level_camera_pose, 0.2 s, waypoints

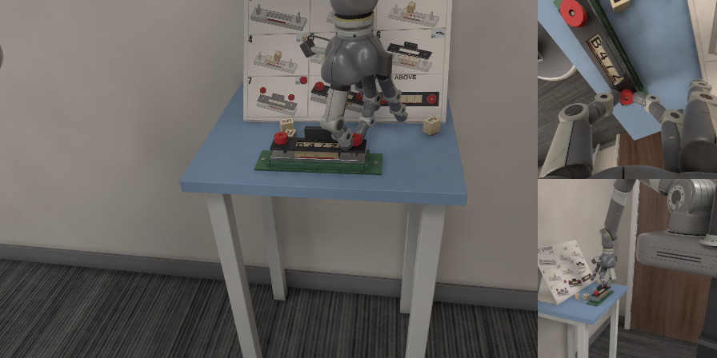R 105 411 705, 0 100 1, 70 0 71, 19, tips 0 -23 175, 30 108 170, 0 19 178, -30 103 173. Base. Camera 477, -6 57 82, 99 11 0
R526603426500600501570500571019t500500500i500500500m500500500r500500500 B500500500

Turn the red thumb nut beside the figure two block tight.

R526602426500600501560500580019t500498500m500501500r500501500
